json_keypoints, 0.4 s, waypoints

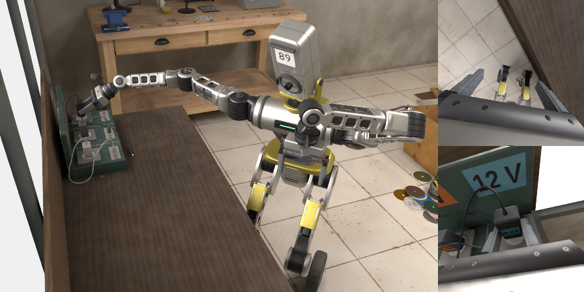R 193 -895 879, 62 -61 -49, -70 -71 0, 39. L 386 115 1011, 0 0 -100, 0 -100 0, 110. Base. Camera 1377 303 1760, -76 -35 -56, -43 90 2
{"right": {"points": [118.3, -821.8, 937.8, 213.7, -874.3, 879.2, 172.0, -916.4, 879.0]}, "left": {"points": [386.3, 115.6, 1130.6, 386.4, 50.5, 1010.7, 386.3, 180.5, 1010.6]}, "base": [0.0, 0.0, 0.000]}

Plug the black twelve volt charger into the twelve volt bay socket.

{"right": {"points": [120.5, -822.8, 916.8, 211.4, -878.1, 856.1, 176.9, -913.1, 856.1]}, "left": {"points": [386.5, 115.1, 1130.5, 386.6, 50.1, 1010.5, 386.4, 180.1, 1010.5]}, "base": [0.0, 0.1, 0.000]}
